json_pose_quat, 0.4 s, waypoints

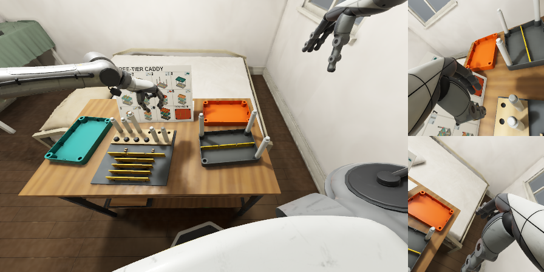R 443 -460 444, 0 0 -100, 95 -30 0, 104, tips 9 -10 133, 25 112 135, 6 113 135, -11 113 131. L 664 40 202, -1 -1 -100, -31 95 -1, 34, tips 14 -25 134, 26 -76 135, 7 -76 135, -11 -44 71. Base. Head -17 52. Camera 127 -24 628, 59 -18 -79, -30 -96 0
{"right": {"position": [0.443, -0.460, 0.444], "rotation": [0.001, 0.807, 0.591, 0.000], "gripper": 0.104, "thumb": [0.009, -0.010, 0.133], "index": [0.025, 0.112, 0.135], "middle": [0.006, 0.113, 0.135], "ring": [-0.011, 0.113, 0.131]}, "left": {"position": [0.664, 0.040, 0.202], "rotation": [0.004, 0.155, -0.988, 0.007], "gripper": 0.034, "thumb": [0.014, -0.025, 0.134], "index": [0.026, -0.076, 0.135], "middle": [0.007, -0.076, 0.135], "ring": [-0.011, -0.044, 0.071]}, "base": [0.000, 0.000, 0.000], "head": [-0.301, 0.901]}

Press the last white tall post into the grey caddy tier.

{"right": {"rotation": [0.001, 0.807, 0.590, 0.000], "middle": [0.007, 0.113, 0.135]}, "left": {"position": [0.709, 0.158, 0.191], "rotation": [0.001, 0.122, -0.992, 0.002], "thumb": [0.014, -0.026, 0.134], "ring": [-0.011, -0.043, 0.071]}}
